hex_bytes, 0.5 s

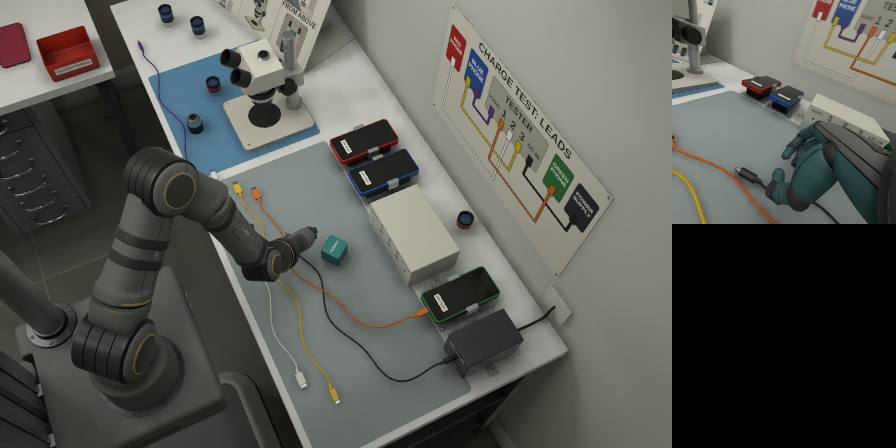R -85 1244 672, -18 90 40, 88 -4 48, 7, tips 14 25 90, 15 53 92, 6 36 62. Base. Camera 1300, 0 87 50, 100 0 0

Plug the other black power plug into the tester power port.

7F0808831800800800E93800800800800800800800800800800800800
